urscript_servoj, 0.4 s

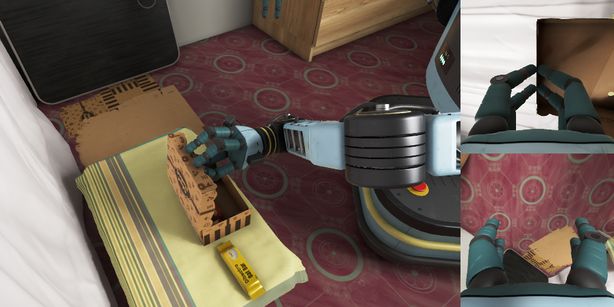R joints -35 121 27 85 116 -81 -80, 480 -441 386, 0 0 -100, 0 100 0, 112, tips 19 -66 131, 19 66 131, -19 66 131, -19 -66 131. L joints 95 18 -132 96 6 -111 129, 605 204 377, 82 55 17, 14 10 -98, 1, tips 18 8 130, 19 -9 131, -19 -9 131, -19 8 130. Torso joints 44. Camera 499 609 841, 7 -67 -74, -99 -10 0
servoj([-0.6089, 2.1035, 0.4797, 1.4903, 2.0202, -1.4224, -1.4042]) # right
rq_move(0) # right
set_thumb([0.019, -0.066, 0.131]) # right
set_index([0.019, 0.066, 0.131]) # right
set_middle([-0.019, 0.066, 0.131]) # right
set_ring([-0.019, -0.066, 0.131]) # right
servoj([1.6557, 0.3147, -2.2965, 1.6700, 0.1057, -1.9408, 2.2595]) # left
rq_move(253) # left
set_thumb([0.018, 0.008, 0.130]) # left
set_index([0.019, -0.009, 0.131]) # left
set_middle([-0.019, -0.009, 0.131]) # left
set_ring([-0.019, 0.008, 0.130]) # left
set_torso([0.044])

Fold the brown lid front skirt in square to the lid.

servoj([-0.6079, 2.1034, 0.4797, 1.4905, 2.0201, -1.4232, -1.4042]) # right
servoj([1.6677, 0.3433, -2.2443, 1.7258, 0.1433, -1.9340, 2.2252]) # left
rq_move(206) # left
set_thumb([0.018, 0.018, 0.131]) # left
set_index([0.019, -0.020, 0.131]) # left
set_middle([-0.019, -0.019, 0.131]) # left
set_ring([-0.019, 0.018, 0.131]) # left
